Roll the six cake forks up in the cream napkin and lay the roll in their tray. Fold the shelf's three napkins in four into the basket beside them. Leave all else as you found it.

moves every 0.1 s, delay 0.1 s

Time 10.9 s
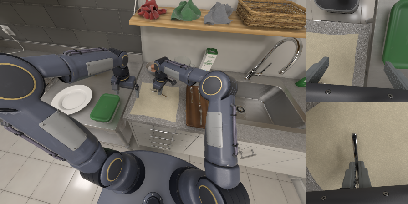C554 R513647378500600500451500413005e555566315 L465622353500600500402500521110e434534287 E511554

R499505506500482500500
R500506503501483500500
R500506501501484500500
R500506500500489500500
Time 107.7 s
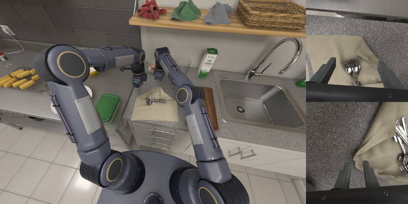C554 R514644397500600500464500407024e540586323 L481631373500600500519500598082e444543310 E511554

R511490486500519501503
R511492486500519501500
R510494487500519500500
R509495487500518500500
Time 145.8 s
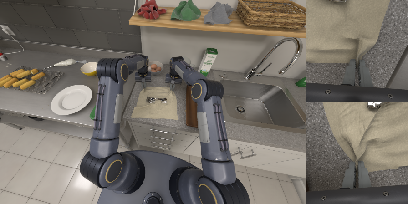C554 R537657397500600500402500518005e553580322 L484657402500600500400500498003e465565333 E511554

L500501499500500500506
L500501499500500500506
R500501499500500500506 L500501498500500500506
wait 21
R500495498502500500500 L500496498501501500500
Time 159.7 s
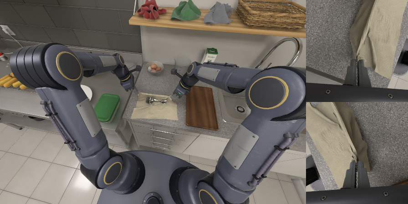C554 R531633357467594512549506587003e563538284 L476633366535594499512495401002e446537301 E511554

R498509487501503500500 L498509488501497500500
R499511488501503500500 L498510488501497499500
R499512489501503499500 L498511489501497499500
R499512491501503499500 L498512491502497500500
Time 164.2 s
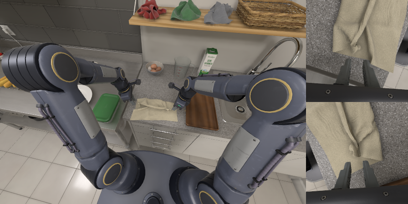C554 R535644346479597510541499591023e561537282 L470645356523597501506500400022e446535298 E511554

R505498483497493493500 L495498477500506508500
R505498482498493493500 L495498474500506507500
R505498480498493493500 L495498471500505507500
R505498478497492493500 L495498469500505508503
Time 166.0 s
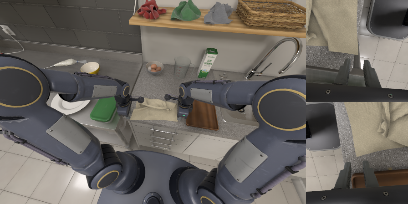C554 R540644330500600500520500598023e558533274 L466644333500600500489500401025e441531281 E511554

R497516502 L504516502
R497515501 L504515501
R498512500 L503512500
R499511499 L502511500
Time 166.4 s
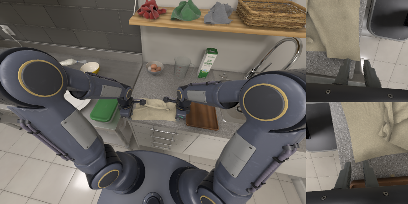C554 R538650331500600499519501598023e555535278 L467650333500600500489500401025e446531287 E511554

R500510500 L501510500
R500510499 L500509499
R500508499 L500508499
R500507499 L500508499
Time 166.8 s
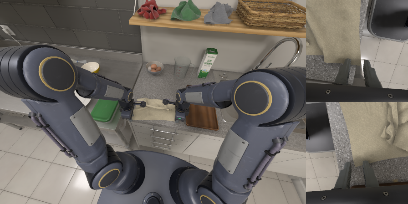C554 R538655331500600499520501598023e553536282 L467655334500600500490500401025e449532291 E511554

R500506499 L500506499
R500505499500500500497 L500505499500500500496
R500503500
R501501501 L501502500
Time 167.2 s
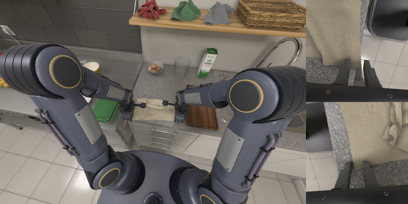C554 R538657331500600500520500598023e553537284 L468657334500600500489500401025e451533294 E511554

R501500501500500500496 L501502501500500500496
R501501501500500500496 L500502501500500500496
R501501501500500500496 L500502501499500500496
R501500501500500500496 L500502501499500500496
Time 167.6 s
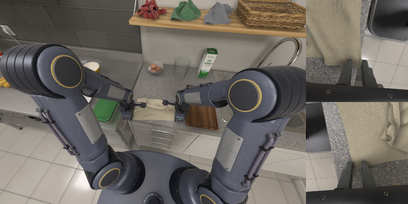C554 R538657332500600500520500598015e553538285 L468657335500600501489501401015e451533294 E511554

R501500501500500500496 L500502501500500500496
R500501501500500500497 L500502501500500500497
R500501501500500500497 L500502501500500500497
R500500501 L500502501
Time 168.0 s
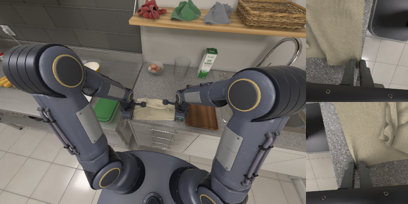C554 R538657333500600500520500598005e553538285 L468657336501600500490500401006e451533295 E511554

R501500501500500500497 L500502501500500501497
R501501501 L500502501
hold
L500502500
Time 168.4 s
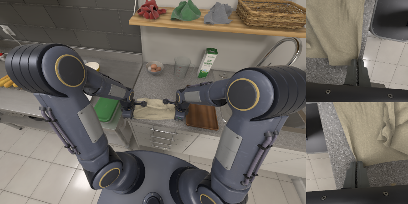C554 R539657334500600500520500598002e553538286 L468657336500600500490500401002e452534295 E511554

hold
R500500499500500500506 L500502500500500500506
hold
hold
L500502499
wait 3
R500495500 L500495500
R501490500 L500488501500501500500
R501486501 L500483503
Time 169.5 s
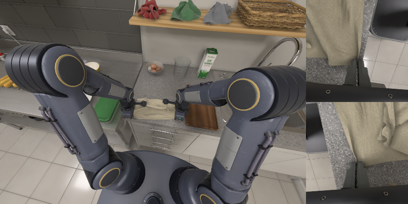C554 R539657334500600500520500598002e553538285 L468657336500600500490500401002e452533295 E511554

R501486502 L501482504
R501487503 L501483506
R502488503 L501483507500501500500
R502488504 L501483508
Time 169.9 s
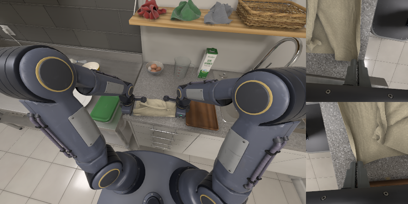C554 R539651335500600500520500598002e554536282 L468649339500600500489500401002e449532290 E511554

R502488504 L502483509
R502488505 L503483510500501500500
R502488507 L503481512
R502488509 L503481515500501500500
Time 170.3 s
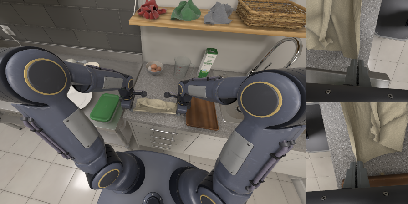C554 R540646337500600500520500598002e555535280 L469642343500600500488500401002e447532288 E511554

R502488510 L503481518500501500500
R503489512 L504482520
R503490513 L504483520500501500500
R503491513 L504486519500502501500
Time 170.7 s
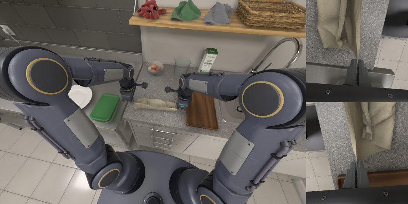C554 R541641342500600500520500598002e556536280 L470634350500600500486500401002e448532289 E511554

R503492513 L504488519
R503493512 L505490518501501500500
R503494513 L504492518
R503494513 L503493517500501500500
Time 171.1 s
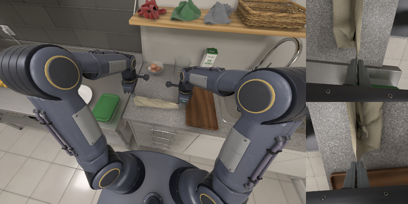C554 R542638347500600500520500598002e556537283 L472629359500600500484500401002e451533293 E511554

R503495514 L503494518500502500500
R503495515 L504495518
R503496516 L504496518
R504497515 L504497517500501500500
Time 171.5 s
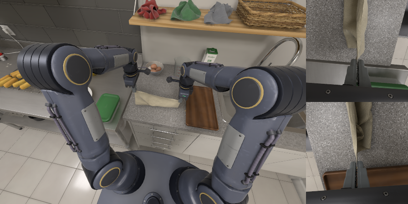C554 R543636354500600500520500598002e555539286 L473627367500600500482500402002e454535298 E511554

R503498514 L504497516
R502499508 L502498509
R501499503 L500499503501501500500
hold
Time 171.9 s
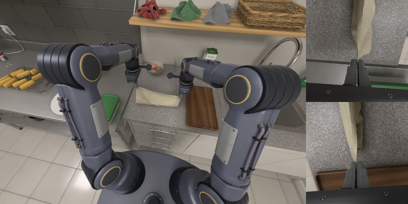C554 R544635360500600500520501598002e555541290 L475626373500600499481499402002e457537303 E511554

L500499498
hold
R501500500 L500500500
R501502504 L501502506499500500500
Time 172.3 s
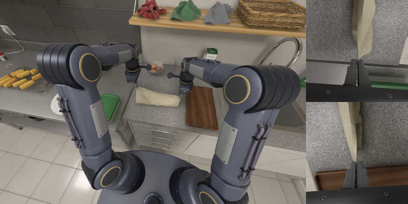C554 R544635360500600500520500598002e555541290 L475626374500600500481500402002e457537303 E511554

R502504509499500500500 L503504512498501500500
R503505512498500500500 L503506515498501501500
R503505511498501500500 L503507514499501501500
R503505510498501500500 L503507513499501500500
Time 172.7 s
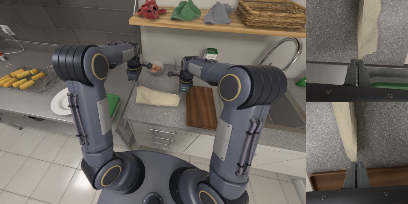C554 R545637364500600498520502598002e554544294 L476628379499600498480498402002e459540308 E511554

R502505510 L503507512499501500500
R502506509499500500500 L502508512498501500500
R503506508499501501500 L502509512498501500500
R503506508498501501500 L502510511499501500500
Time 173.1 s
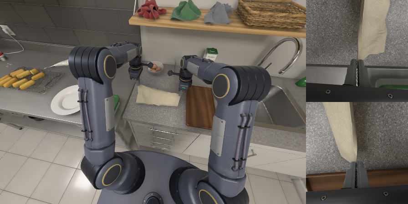C554 R546639369499600495521505598002e554548299 L477632385499600495478495403002e462544314 E511554

R502507508 L502510510499501501500
R502507508499501500500 L503511511
R502507507 L503512511499501500500
R502508506499501500500 L502512510
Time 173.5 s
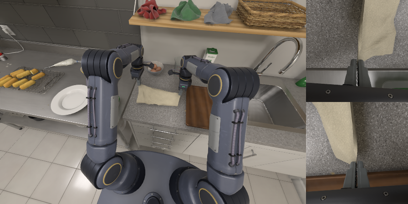C554 R547643372499600493522507597002e553552304 L478637390498600493477493403002e465550320 E511554

R501508506499501500500 L502512508499501500500
R501508505499502500500 L501512507
R502508504 L501512506
R502507503499501500500 L501512505499500500500
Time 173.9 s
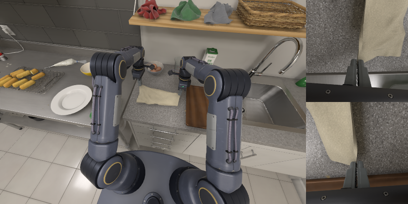C554 R547646375498600492524509597002e553556307 L478642393499600492476492403002e466555325 E511554

R501507502 L501511505
R500508502 L501511504500501500500
R501507502500501500500 L501510503500501500500
R501507501 L501510502
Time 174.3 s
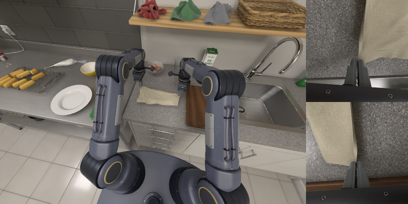C554 R548650377498600491525509596002e553559310 L479647396499600491475491404002e467559329 E511554

R501508501 L501511502
R501508501499500500500 L500511502500501500500
R500507500499501500500 L500510501
R500504499
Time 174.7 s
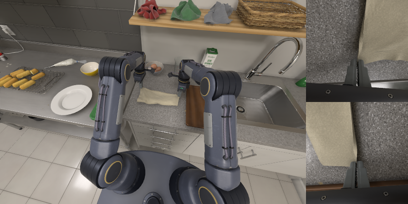C554 R548653378498599490526511596002e553562312 L479652397498600490474490404002e468562331 E511554

L501501499500500501500
hold
hold
hold
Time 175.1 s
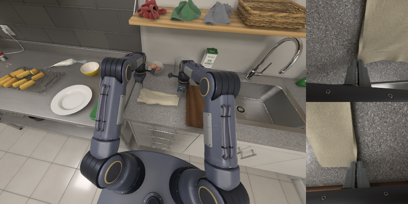C554 R548654378498599489526511596002e553562312 L479653397498599490474490404002e468563332 E511554

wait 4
R500502499 L500503499
R500504499 L500506499
R501504499 L500506499
R501502499500500500510 L500504499500500500510
R500501499500500500508 L500501499500500500508
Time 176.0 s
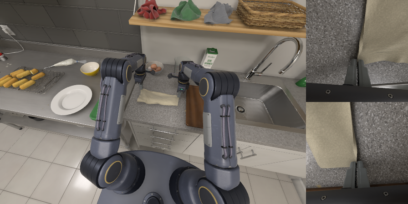C554 R548655378498599489526511596002e553563313 L479655397498599490474490404002e469564332 E511554

hold
hold
R500499498500500500508 L500499499500500500510
hold
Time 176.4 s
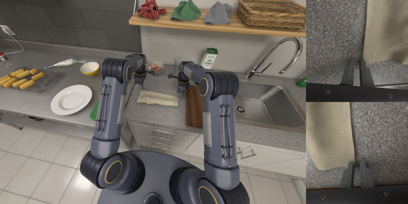C554 R548656378498599489526511596012e553563313 L479656397498599490474489404010e469565332 E511554

R500499499
hold
hold
hold
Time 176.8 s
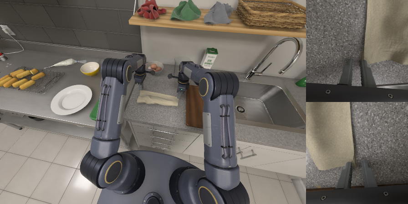C554 R548656378498599489526511596020e553563313 L479656397498599490474489404020e469565333 E511554

hold
hold
R501492501501499500500 L500493500501505499500
R501486502502499500505 L501486502502511499505
R501482503503499500500 L501483503502513498500
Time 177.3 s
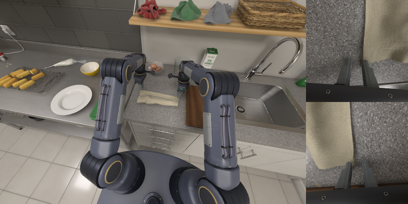C554 R548654378498599490526510596020e553563312 L479654398498600491470490405020e468564332 E511554

R501484502503499499508 L501484502502513498508
R501487501 L500486501502512499500
R500489500502500500506 L500488500502513499503
R500491499502500500500 L500491500502515498500
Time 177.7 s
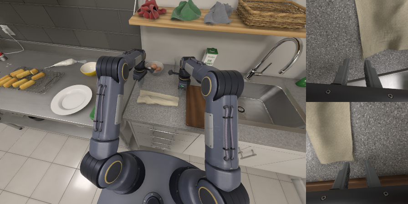C554 R548648379499600493525507597030e553560310 L480648399499600494452494412031e466561330 E511554

R499494498501499500503 L499492499502516498500
R498495497501499500500 L498493497502517498500
R498494496501500500503 L497493496502517498505
R498494494501500499500 L497493495501517497500
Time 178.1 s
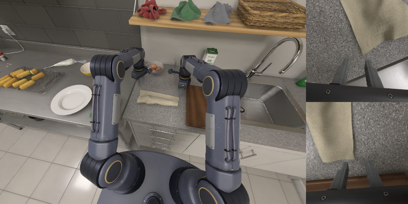C554 R548645379499600495524505597036e553558309 L479645399501600497432498426035e463559329 E511554

R497495493 L497493494501518497503
R497496493501499500500 L495493493501518498500
R496495492501499500505 L495494492502518498503
R496495492 L495494491502517498500
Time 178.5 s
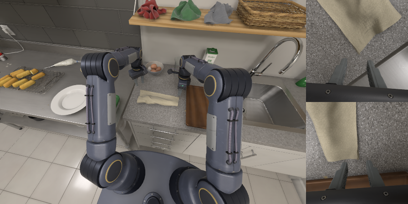C554 R546644377500600497523503597041e552555306 L477643396503600498416502447042e459556326 E511554

R495496491501500500503 L495494491501517498500
R496496491 L495495491501517498500
R495497491501499500503 L495495491501518497505
R495497491 L494495490502518497500
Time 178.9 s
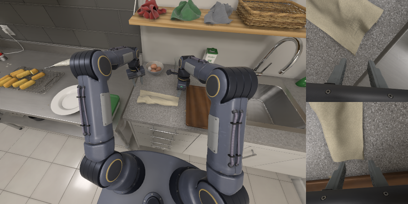C554 R544642373500600498523502597047e552552303 L475641393506600499405506470046e454552324 E511554

R495497491 L494495490502518498503
R495497490 L495496490501517498500
R495498491501500500505 L496497491501517498503
R496498492501499500500e503495496 L496498491501518497500
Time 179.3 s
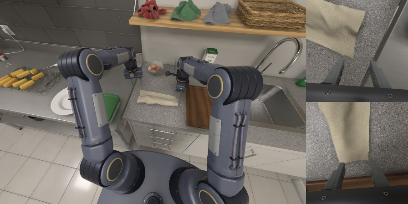C554 R542641370500600498522502597052e551549300 L473639390510600499401510496053e449550321 E511554

R496498493501499500503 L497497491501518497500
R497499493 L497498491501517498500
R496499494 L498498492502517498505
R496498495 L499499492503518498500
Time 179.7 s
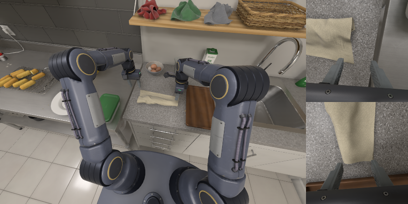C554 R540641367500600499521501598055e552547298 L471639386513599497403513522057e444549319 E511554

R496499495501499500504 L499499493503518498500
R497500495 L500499493503517498500
R498499495500500500500 L500499493504517497504
R497499496 L501499492504518497500
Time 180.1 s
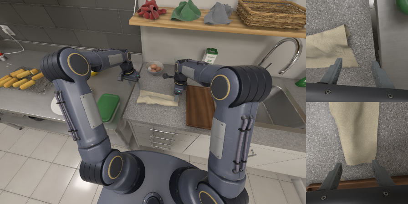C554 R539641366500600500521500598059e551546297 L471639384516599498413515547061e441548317 E511554

R497499496500500500503 L501499493504517498500
R496500496 L502500493504517498500
R497500496 L502500493503517497504
R497500496 L503500492503518497500
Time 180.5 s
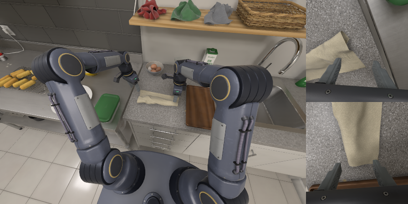C554 R537641365500600500521500598062e551546296 L471639381519598500428514568065e437547314 E511554

R497499496500500500504 L503500493504518498503
R497499496 L503500493504518498500
R497500496500499500500 L504500492504518497500
R497500497 L504500492504517497500
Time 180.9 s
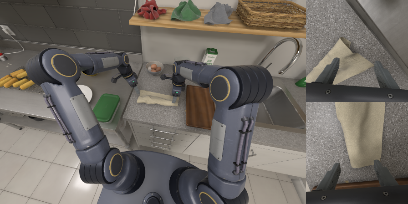C554 R536641363500600500521500598066e550545296 L472639378523597499450513586069e434547313 E511554

R497500497500500500503 L504501492504517498504
R497500496 L505501493503517498500
R497500496 L505501493503517498500
R497500497 L505502492504518497500
